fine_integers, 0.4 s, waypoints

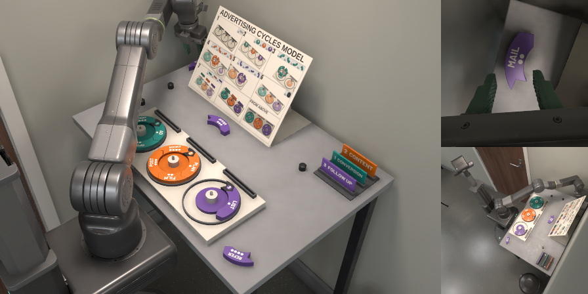R 696 499 67, 17 6 -98, 35 -94 0, 46. Base. Camera -210 -767 1040, 46 57 -68, 77 -63 0
69641,49918,6688,-30484,-5485,-2799,4633,0,0,0

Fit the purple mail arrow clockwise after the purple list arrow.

69647,49869,6026,-30503,-5588,-2703,4633,-1,-5,-2
